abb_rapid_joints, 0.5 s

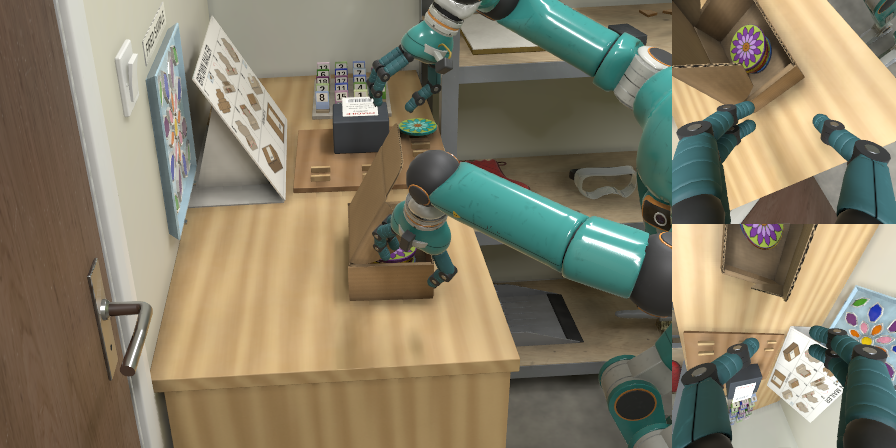R joints 142 60 -70 99 86 -102 47, 575 -123 253, 49 -11 -86, 83 38 42, 55, tips 0 -37 145, 12 36 147, -12 36 146. L joints 111 79 -64 93 118 -74 0, 574 177 107, 8 -52 -85, -75 54 -39, 64, tips 0 41 145, 12 -40 147, -12 -40 147. Torso joints 315. Base. Camera 679 1305 801, 0 -88 -48, -100 2 -4
T_ROB_R: MoveAbsJ [141.5,60.5,-70.1,98.7,86.3,-102.5,46.8], vmax, fine, tool0;
T_ROB_R: g_MoveTo 55.2;
T_ROB_R: Set_thumb [0.0,-36.7,145.2];
T_ROB_R: Set_index [11.5,35.7,146.6];
T_ROB_R: Set_middle [-11.5,35.7,146.4];
T_ROB_L: MoveAbsJ [111.1,78.8,-63.5,93.2,118.3,-74.4,-0.1], vmax, fine, tool0;
T_ROB_L: g_MoveTo 64.2;
T_ROB_L: Set_thumb [0.0,41.2,145.3];
T_ROB_L: Set_index [11.5,-40.1,146.8];
T_ROB_L: Set_middle [-11.5,-40.1,146.8];
Set_torso [314.7];
Set_base [0.0,0.0,0.0];

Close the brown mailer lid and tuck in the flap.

T_ROB_R: MoveAbsJ [143.6,40.5,-70.3,63.4,87.2,-101.0,53.7], vmax, fine, tool0;
T_ROB_R: g_MoveTo 61.2;
T_ROB_R: Set_thumb [0.0,-39.1,145.3];
T_ROB_R: Set_index [11.5,38.7,146.6];
T_ROB_R: Set_middle [-11.5,38.7,146.4];
T_ROB_L: MoveAbsJ [99.4,68.6,-60.3,66.2,148.2,-79.2,4.0], vmax, fine, tool0;
T_ROB_L: g_MoveTo 115.1;
T_ROB_L: Set_thumb [0.0,67.7,145.3];
T_ROB_L: Set_index [11.5,-65.8,146.1];
T_ROB_L: Set_middle [-11.5,-66.8,146.1];
Set_torso [313.7];
